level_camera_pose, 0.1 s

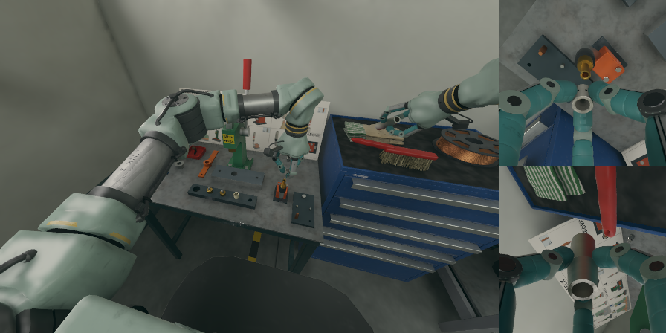R 452 257 492, -7 71 70, -84 33 -42, 20, tips 0 -17 145, 15 9 145, -16 10 145. L 126 386 400, 1 100 0, -88 1 48, 13, tips 0 14 146, 13 -7 146, -13 -7 145. Base. Head 14 42. Camera 589, 0 67 74, 100 0 0
R613564373493571570416533458020t500500500i500500500m500500500 L531597350501600500412501548013t500500500i500500500m500500500 B500500500 E500500

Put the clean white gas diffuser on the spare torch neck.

R613564373493571570416533458005t499518490i476486484m525486484 L530597350501600500412501547000t500491495i489507493m512506493
